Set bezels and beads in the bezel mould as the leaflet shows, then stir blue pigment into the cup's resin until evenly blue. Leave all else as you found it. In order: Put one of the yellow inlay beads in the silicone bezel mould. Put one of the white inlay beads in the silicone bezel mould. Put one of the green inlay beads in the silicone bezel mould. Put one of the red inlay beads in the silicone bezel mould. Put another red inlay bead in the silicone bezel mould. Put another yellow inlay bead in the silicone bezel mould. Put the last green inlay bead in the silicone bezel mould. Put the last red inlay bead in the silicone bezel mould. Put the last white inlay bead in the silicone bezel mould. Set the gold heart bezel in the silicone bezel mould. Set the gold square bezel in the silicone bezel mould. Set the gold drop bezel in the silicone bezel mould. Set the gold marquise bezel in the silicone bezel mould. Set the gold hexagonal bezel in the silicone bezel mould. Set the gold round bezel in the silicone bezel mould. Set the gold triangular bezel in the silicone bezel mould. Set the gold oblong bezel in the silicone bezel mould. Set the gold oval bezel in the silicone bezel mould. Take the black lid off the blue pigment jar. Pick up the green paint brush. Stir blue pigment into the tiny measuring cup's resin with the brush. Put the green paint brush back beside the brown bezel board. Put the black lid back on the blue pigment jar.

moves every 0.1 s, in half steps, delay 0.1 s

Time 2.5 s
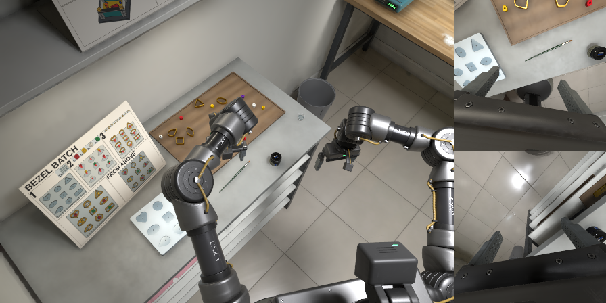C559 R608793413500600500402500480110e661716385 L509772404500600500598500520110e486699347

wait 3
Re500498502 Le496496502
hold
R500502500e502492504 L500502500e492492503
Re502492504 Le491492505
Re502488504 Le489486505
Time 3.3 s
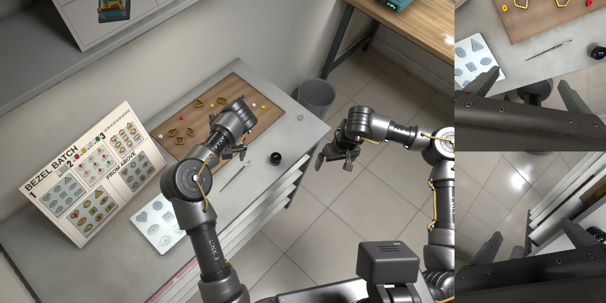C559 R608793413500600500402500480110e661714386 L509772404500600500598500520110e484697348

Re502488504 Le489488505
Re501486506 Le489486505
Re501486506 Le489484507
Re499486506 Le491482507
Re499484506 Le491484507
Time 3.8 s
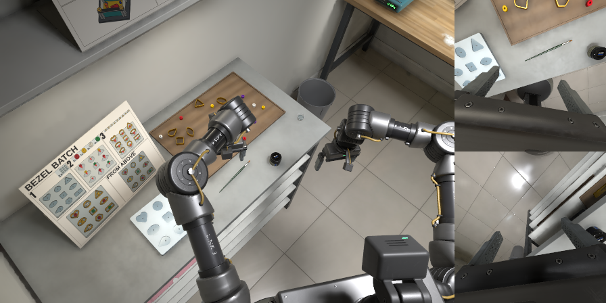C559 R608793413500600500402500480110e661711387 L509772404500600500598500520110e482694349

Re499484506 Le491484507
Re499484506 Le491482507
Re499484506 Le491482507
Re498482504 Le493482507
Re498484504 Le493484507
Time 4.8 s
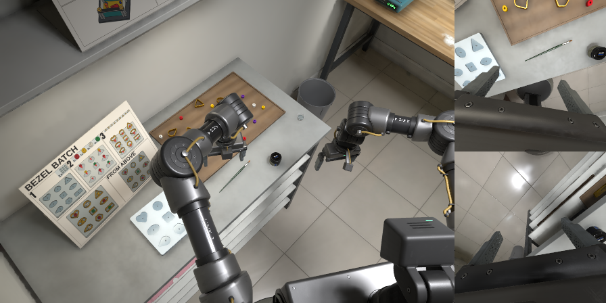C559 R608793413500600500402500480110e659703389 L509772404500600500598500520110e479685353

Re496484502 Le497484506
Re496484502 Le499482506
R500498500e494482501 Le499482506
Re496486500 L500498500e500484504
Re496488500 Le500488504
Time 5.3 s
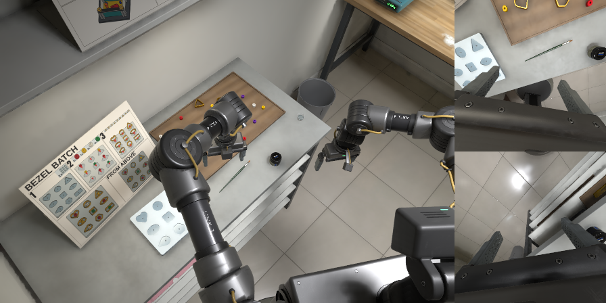C559 R608793413500600500402500480110e658699389 L509772404500600500598500520110e479681355

hold
Re498490500 Le500492502
R500498500
Re498492500 L500496500e500492500
Re500498500 Le498494500
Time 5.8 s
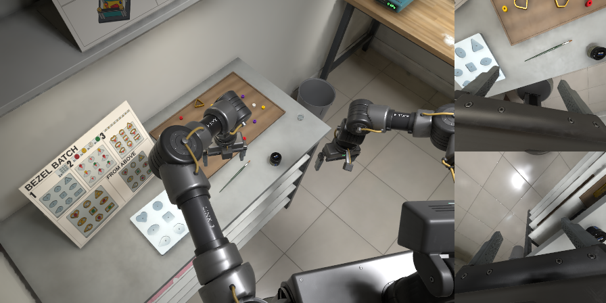C559 R608793413500600500402500480110e657697389 L509772404500600500598500520110e480680355

hold
hold
hold
hold
hold
B505500494
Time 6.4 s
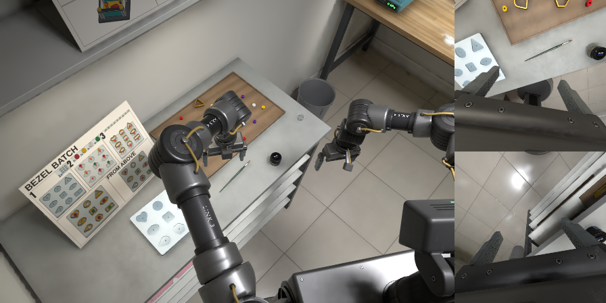C559 R608793413500600500402500480110e657697389 L509772404500600500598500520110e480679355

B517500482
R502502502 B530499466
R505506509 L505504511 B542498453
B550497444
L507504509 B555497441
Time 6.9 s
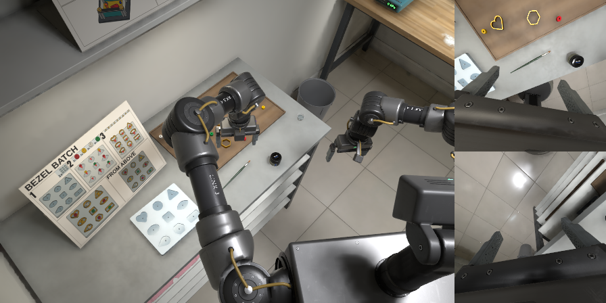C559 R625793425500600500400500494110e671697395 L526772430500600500600500506110e491679386

L504500500 B555497440
B553497442
B544498451
B534499463
B521499477
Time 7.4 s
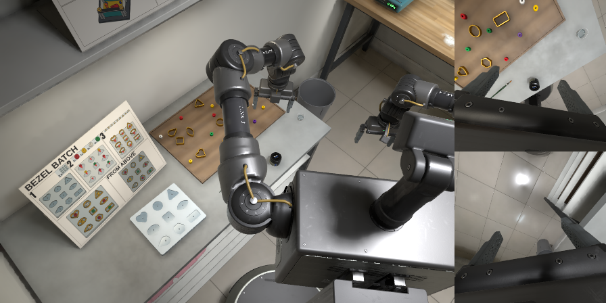C559 R653794441500600500401500513110e692697402 L557772464500600500599500487110e513679427

L495496493
R493494493 L491494491 B501500503
B500500512
B501500520
R500502504 B502500527
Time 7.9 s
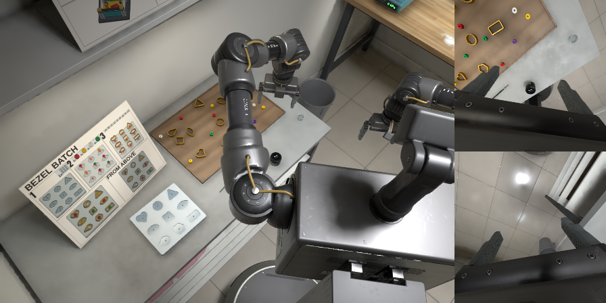C559 R651793443500600500401500511110e691697406 L554771464500600500599500489110e511679428

R499504506 L499504506 B502500534
B503500541
B503500548
B503500553
R496498500 L496500498 B503500559
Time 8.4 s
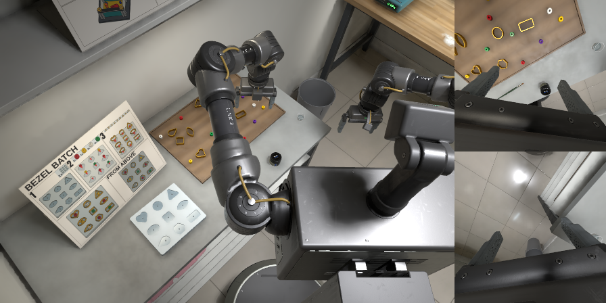C559 R629793453500600500400500496110e674697423 L530771459500600500600500504110e493679416

B504500565
B505500569
B505500574
R498498498 B505500577
L498498496 B505500581
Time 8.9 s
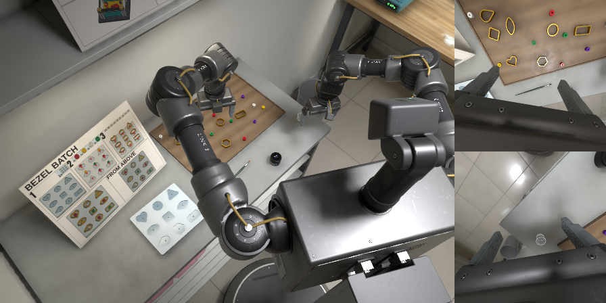C559 R590793463500600500405500470110e641697444 L493772443500600500595500530110e469679391

B505500582
B505500584
R500500500 B506500586
B506500587
B506500586
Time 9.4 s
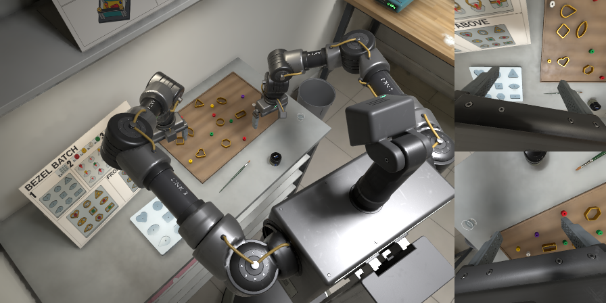C559 R543793460500600500418500442110e597697458 L457772411500600500582500558110e449679354

B505500586
B505500584
B505500581
B506500579
B505500575
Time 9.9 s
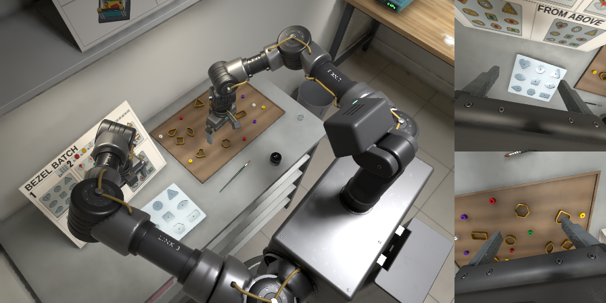C559 R499793442500600500440500420110e552697457 L432772370500600500560500580110e442679314

B505500570
B504500566
L502498500 B504500560
R504498500 B504500555
B504500549
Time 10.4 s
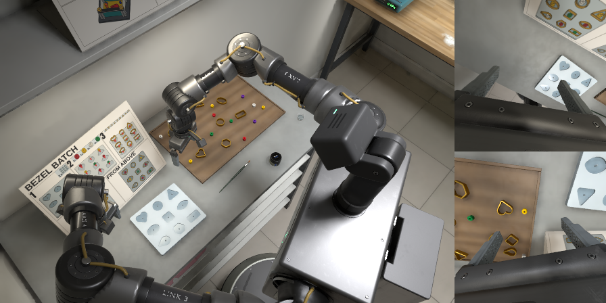C559 R471793421500600500460500408110e518697448 L422772334500600500540500592110e445679282

B503500542
B502500536
R502500502 L502500502 B502500527
B502500520
L502498504 B501500513
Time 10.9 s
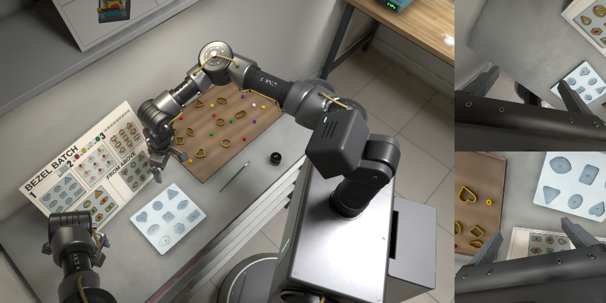C559 R458793407500600500472500404110e502697440 L420772315500600500529500596110e449679267

R502500504
R502500502
hold
hold
L500500500
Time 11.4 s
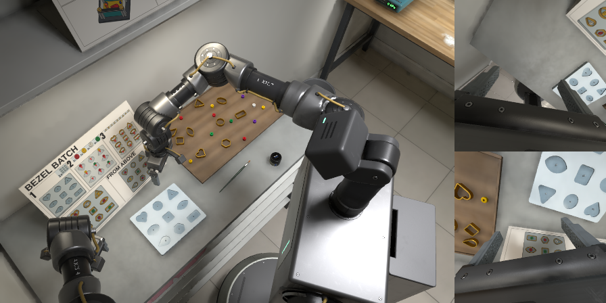C559 R457793406500600500473500404110e501697439 L420772314500600500527500596110e450679266

hold
hold
hold
R532484506500480500460
R563470511500458500460
R579462515500448500460
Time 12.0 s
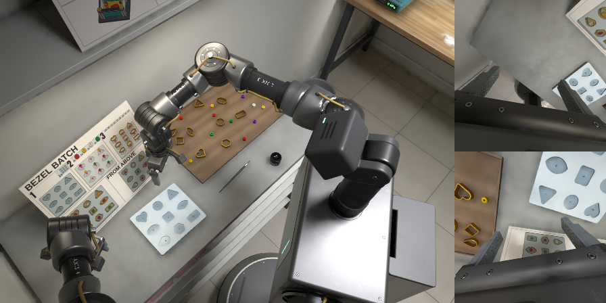C559 R461791407500600500480500402105e504695444 L420772314500600500528500596110e450679266

R571468512500454500460
R545480507500470500460
R520490502500486498471
hold
hold
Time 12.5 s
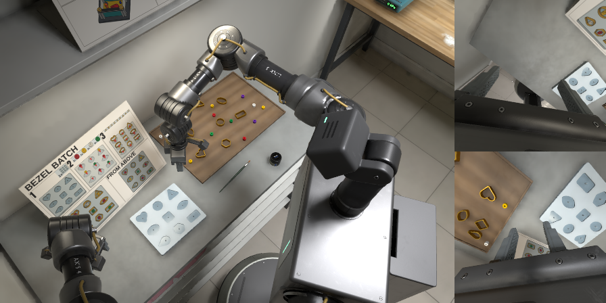C559 R472786409500600500507500400040e509691450 L420772315500600500528500596110e450679266

hold
hold
hold
hold
hold
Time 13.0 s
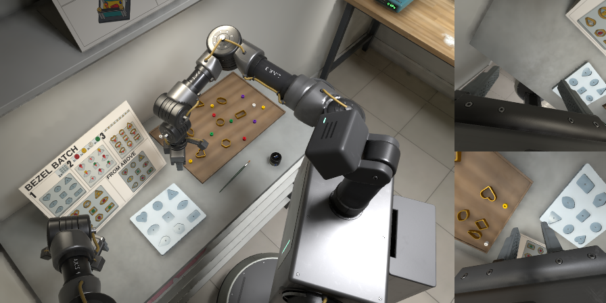C559 R472786409500600500507500400040e509691450 L420772315500600500528500596110e450679266

R511524527500500500487
R522550555e536524534
R534574578e545538543
R533582580498500502500e544542539
R527586563
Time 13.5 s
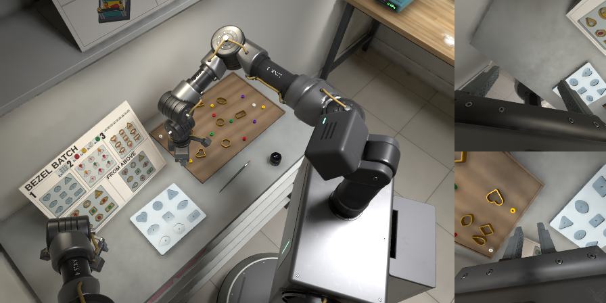C559 R476796419501600500507500400027e515697456 L420772314500600500528500596110e450679266

R516578538
R505548513
hold
hold
hold
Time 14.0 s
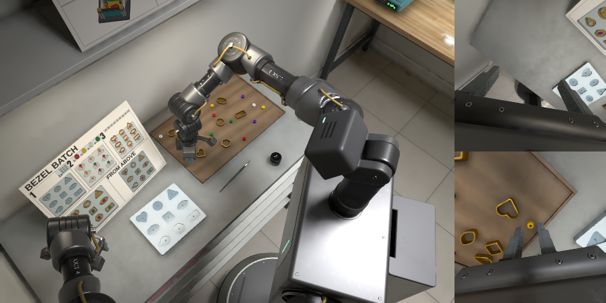C559 R479809426500600499507499400027e518704458 L420772314500600500528500596110e450679266

hold
R500510500
R500518498
R500522496
R500518498
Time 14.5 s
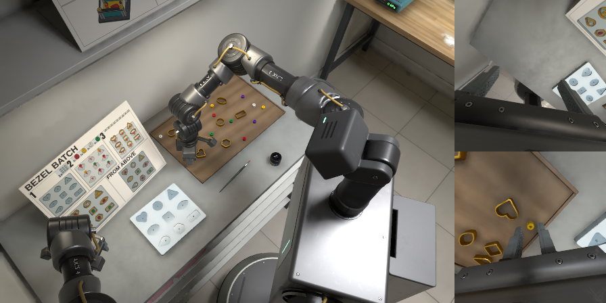C559 R479811426500600499507499400027e518706457 L420772314500600500528500596110e450679266

R500510500
hold
hold
R500500500502500500483
R500502500
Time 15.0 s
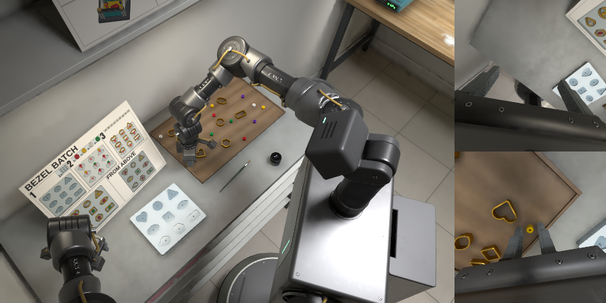C559 R479813426500600500507500400027e518707457 L420772314500600500528500596110e450679266

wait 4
R500500498500500500497
R500500498500500500497
R500500500500500500497
R500500500500500500497
hold
R500498500
R500488500
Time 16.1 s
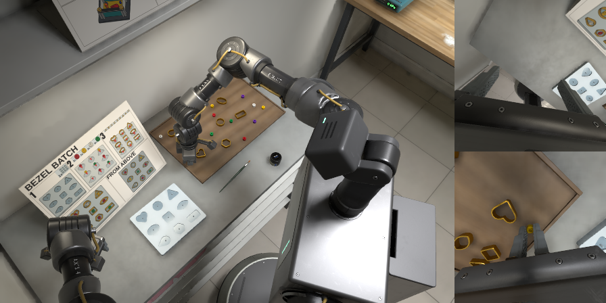C559 R479813426500600500507500400013e517707457 L420772314500600500528500596110e450679266

R498474496
R492450479
R481434456
R463446419e449468456
R452474392e426490425
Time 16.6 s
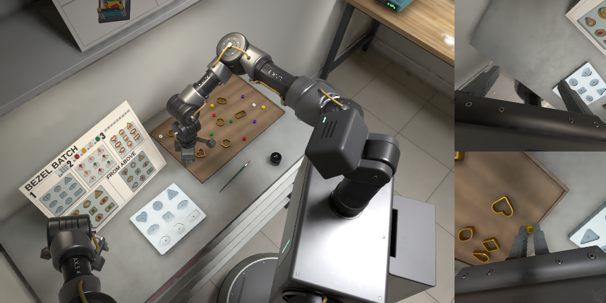C559 R477803421499600500507500400013e513701454 L420772315500600500528500596110e450679266

R445498377e422508409
R445508377e428518403
R457530403e447532416
R473548437e467540436
R489542471e486530466
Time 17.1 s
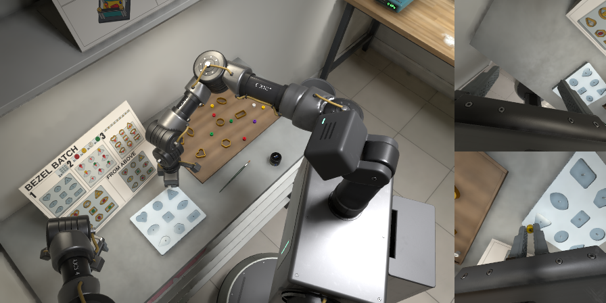C559 R465805394500600501507501400013e498706433 L420772314500600500528500596110e450679266

R497520492
hold
hold
hold
R500502500
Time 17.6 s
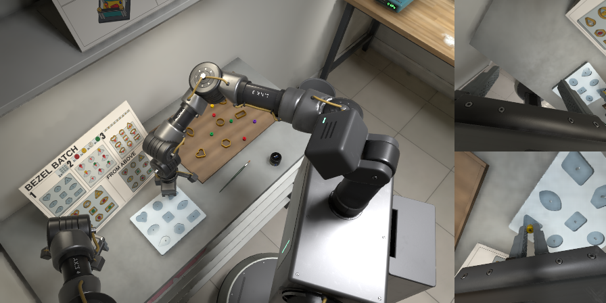C559 R464809392500600500507500400013e498708431 L420772315500600500528500596110e450679266

R498504500498500500500
R500510502
R500512502
R502514500
R500512500
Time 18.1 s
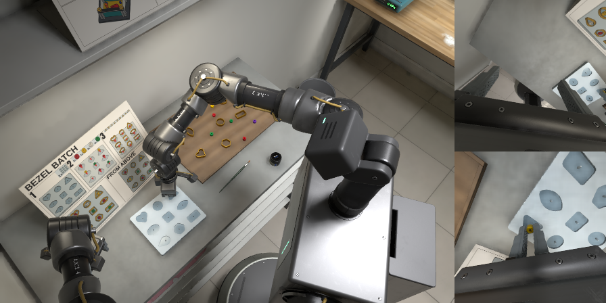C559 R464811392500600499507499400013e498709431 L420772314500600500528500596110e450679266

R500510500
hold
hold
R500502500500500500514
R500502500500500500506
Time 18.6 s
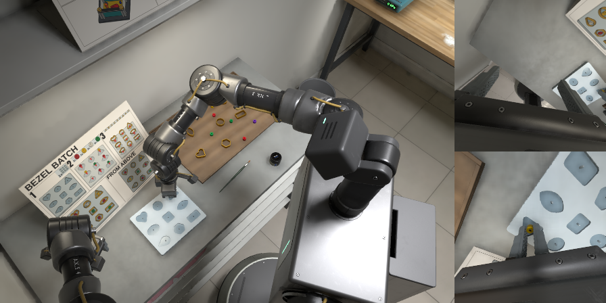C559 R464812392500600499507499400016e498710431 L420772314500600500528500596110e450679266

hold
hold
R500498500
hold
hold
hold
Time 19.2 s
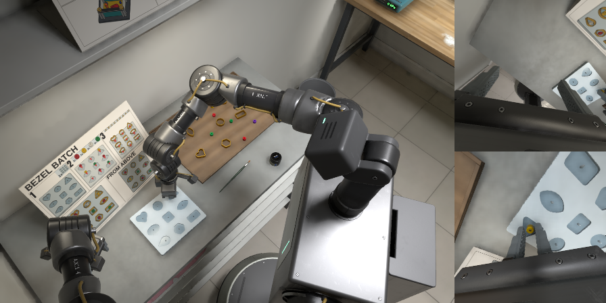C559 R464812392500600499507499400019e498710431 L420772314500600500528500596110e450679266

R500488500
R504474502502498500500
R525452509502488502500
R550440520500472500508
R575452547500454500500
R580478573500440500500e553466580
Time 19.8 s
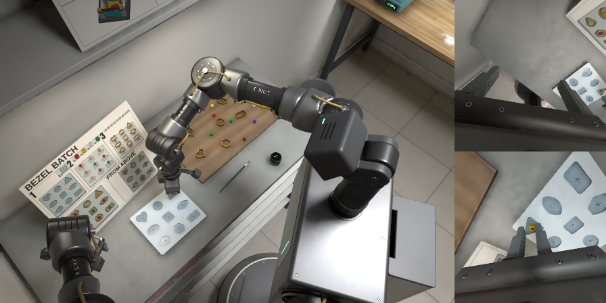C559 R470803394499600500519500402020e502702440 L420772314500600500528500596110e450679266

R543498603500446500500e556474575
R490500622500458498500e544476555
R448502625500472498500e528484533
R428500619500480498500e513490513
R420498618500484500500e496490498
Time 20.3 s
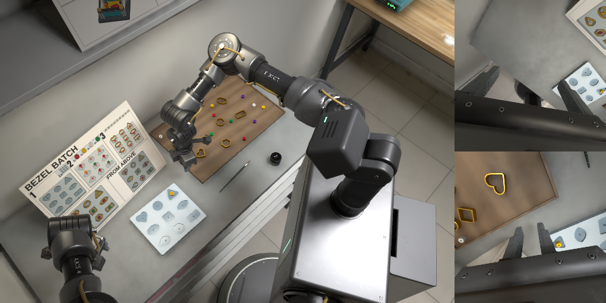C559 R472802420500600500553500415027e511698452 L420772315500600500528500596110e450679266

R421498616500486500500
R422502618500486502500
R423506612502488502500
R437528592502490502500
R457546560502492500500
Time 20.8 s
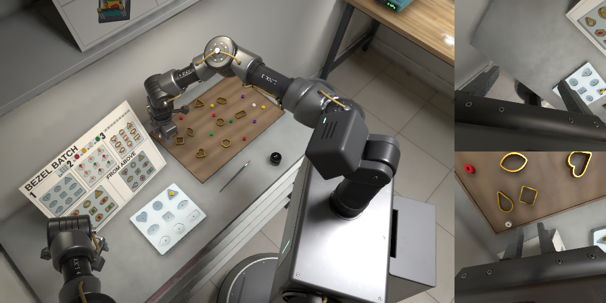C559 R453803448500600499562500422027e505701444 L420771315500600500528500596110e450679266

R479540528
R491520509
hold
hold
hold
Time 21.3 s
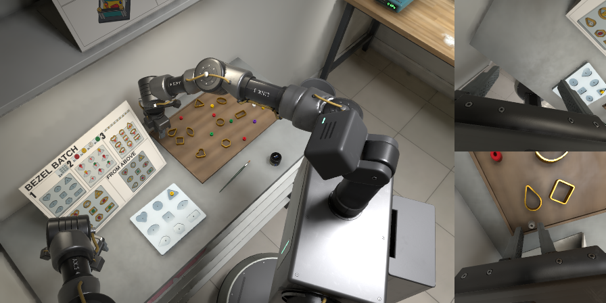C559 R449809454500600500564500424027e502708438 L420772314500600500528500596110e450679266

R502510498
R503518494
R505522494
R502518498500500500483e501524490
R502512500e501520492
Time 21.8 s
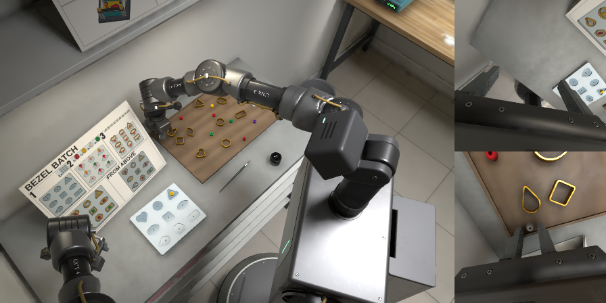C559 R449812453500600500564500423027e502711437 L420772314500600500528500596110e450679266

R500506500
hold
hold
hold
hold
R500490500
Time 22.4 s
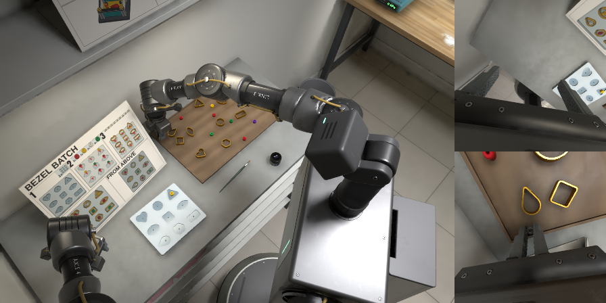C559 R449813453500600500564500423012e502712436 L420772314500600500528500596110e450679266

R502476496
R513450487
R529434471
R554446446
R575472422
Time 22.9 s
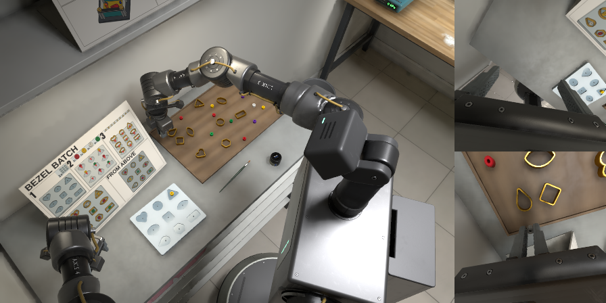C559 R454803448500600500564500423012e508702448 L420772314500600500528500596110e450679266

R579492404
R566496395e522492523
R541500384e491498491
R516500375e466504464
R490502372e446512440
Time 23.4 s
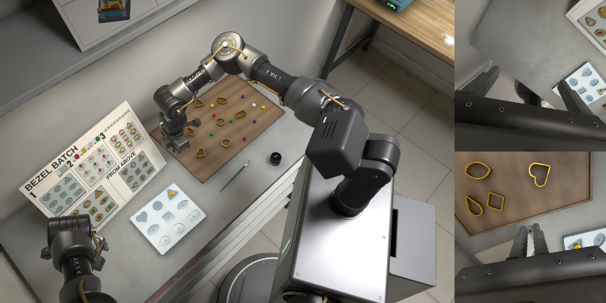C559 R467801423500600500564501423012e511700451 L420771315500600500528500596110e450679266

R472502372e442514427
R457500378e435512412
R451500382e440512407
R447502381e441512397
R450510388e448516393
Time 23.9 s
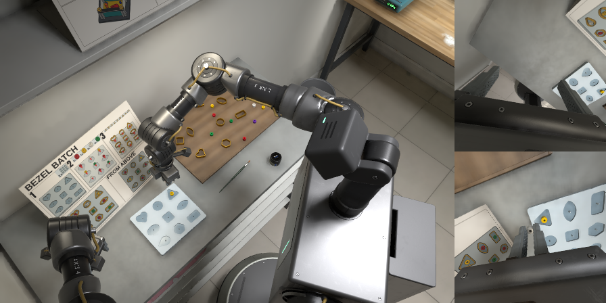C559 R458802393500600500564500423012e496703430 L420772315500600500528500596110e450679266

R463530415
R476548445
R491540477
R497518494
hold
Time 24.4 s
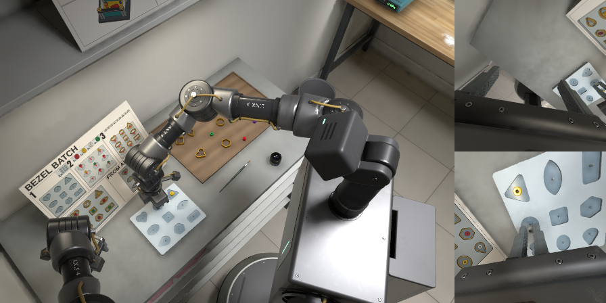C559 R452809380500600500564500423012e491709416 L420772314500600500528500596110e450679266

R500500500500500502500
R500500500
hold
R502502500
R504504500
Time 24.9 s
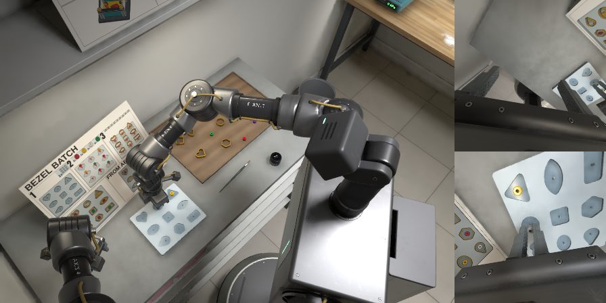C559 R452809380500600500564500423012e491709416 L420772314500600500528500596110e450679266

R504506500
R502510500
R502512500
R500512500
R500510500
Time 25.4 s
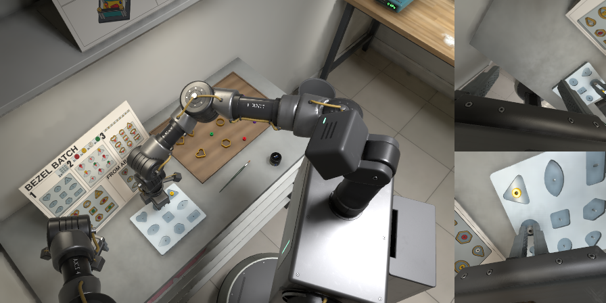C559 R453811380500600500564500423012e492711416 L420772314500600500528500596110e450679266

hold
hold
R502502500500500500506
hold
hold
R500500500
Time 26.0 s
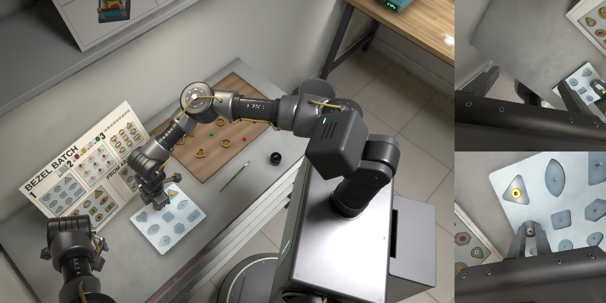C559 R453812380499600500564500423018e492712416 L420772314500600500528500596110e450679266

hold
hold
R500488500
R502474502
R514452522
R527440545500500498509
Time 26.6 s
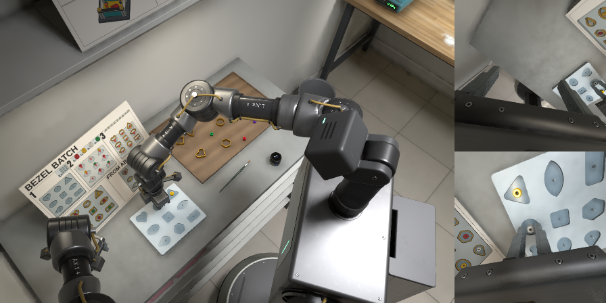C559 R454808381500600500564500423018e492709419 L420772314500600500528500596110e450679266

R545454580
R561478603e552476607
R569498618e564482612
R569500618e571482607
R569500616500500500500e575488599
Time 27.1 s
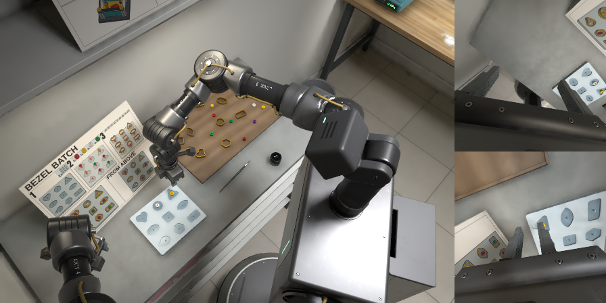C559 R467802405500600500564500423027e504702443 L420772315500600500528500596110e450679266

R569498616e584488596
R569500616e587490586
R569500618e592486581
R569500616e591488571
R569500616e595488565
